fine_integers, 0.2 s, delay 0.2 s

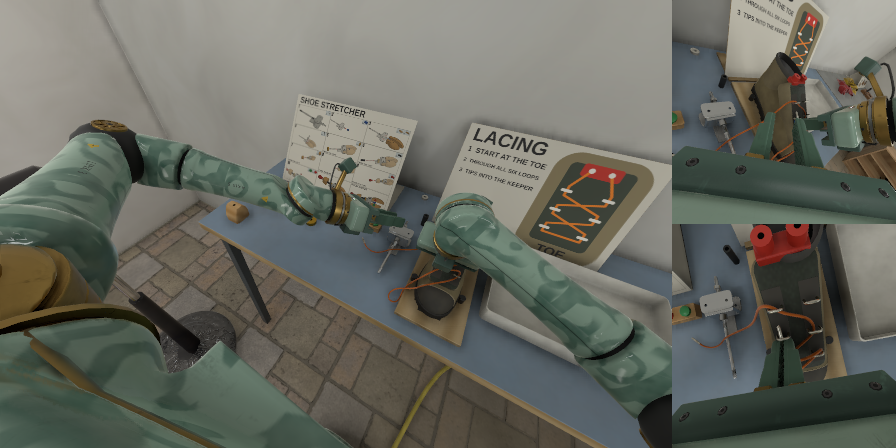R 536 23 125, 44 0 -90, 2 -100 1, 3. L 523 143 192, 61 -70 -37, -59 -72 38, 24. Base. Camera 135 44 573, 58 37 -72, 54 -84 0
53590,2261,12456,30582,399,7024,308,52347,14287,19224,21132,-4641,11770,2403,0,0,0

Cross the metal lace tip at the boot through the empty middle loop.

53630,2269,12499,30600,384,7140,2609,52329,14278,19222,21135,-4641,11771,2403,-9,1,0
